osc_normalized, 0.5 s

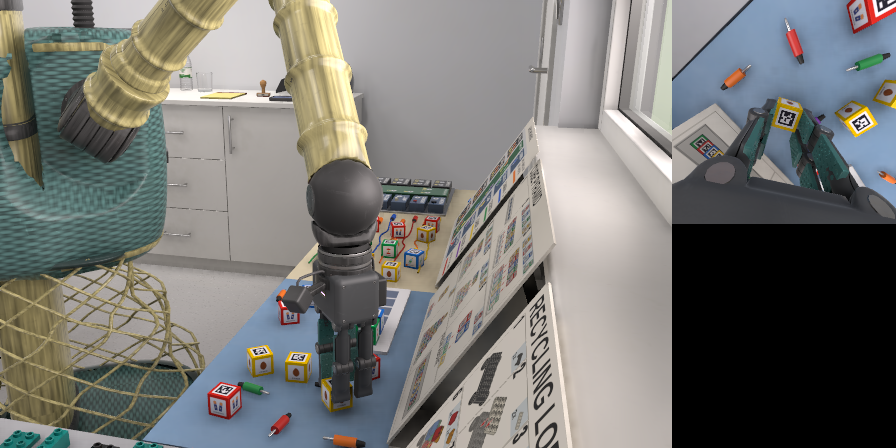R 345 -884 741, 0 -1 -100, -9 100 -1, 29. Base. Camera 111 -1584 1168, 29 91 -29, 95 -30 0

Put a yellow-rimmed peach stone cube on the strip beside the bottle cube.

[0.225, 0.385, 0.251, -0.009, 0.009, 0.402, 0.62, 0.000, 0.000, 0.000]
